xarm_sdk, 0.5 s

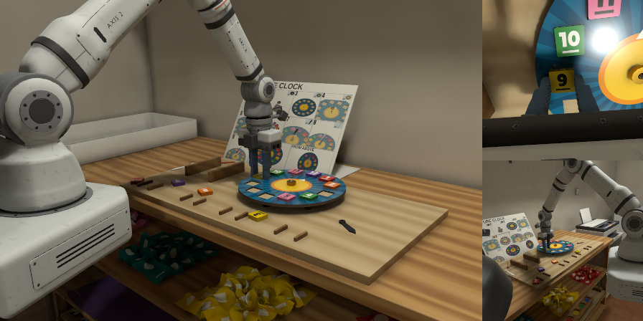R 578 -201 857, 1 -1 -100, -33 -94 0, 31. Base. Camera -443 -612 1201, 88 40 -27, 41 -91 -3
arm.set_servo_cartesian([577.8, -200.8, 857.1, 179.9, -0.7, -19.2])
arm.set_gripper_position(239)
base.move(0.0, 0.0, 0.0)

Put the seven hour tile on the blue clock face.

arm.set_servo_cartesian([578.0, -200.8, 856.8, 179.8, -0.4, -19.2])
arm.set_gripper_position(324)
